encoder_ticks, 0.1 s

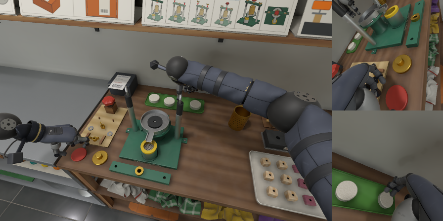R joints 81 6 -87 68 -136 87 -93, 661 -8 110, 0 -1 -100, 91 -41 0, 63, tips 15 8 124, 24 86 126, 6 86 125, -10 41 66, -22 39 60. L joints 76 93 -102 112 113 -40 -55, 388 381 35, 0 1 -100, -57 82 1, 35, tips 15 -12 112, 15 -82 113, 6 -44 74, -10 -41 66, -21 -40 59. Torso joints 641. Base. Camera 130 9 572, 68 8 -73, 11 -99 0
2975,2120,1062,2827,503,3043,992,63,15,8,124,24,86,126,6,86,125,-10,41,66,-22,39,60,2917,3110,893,3324,3331,1597,1423,35,15,-12,112,15,-82,113,6,-44,74,-10,-41,66,-21,-40,59,641,0,0,2048

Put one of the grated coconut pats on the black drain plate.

2953,2109,1052,2734,488,3026,1029,65,15,7,124,24,86,126,6,87,125,-10,40,66,-21,39,59,2917,3110,893,3324,3331,1597,1423,35,15,-12,112,15,-82,113,6,-44,75,-10,-41,66,-21,-40,59,641,0,0,2048
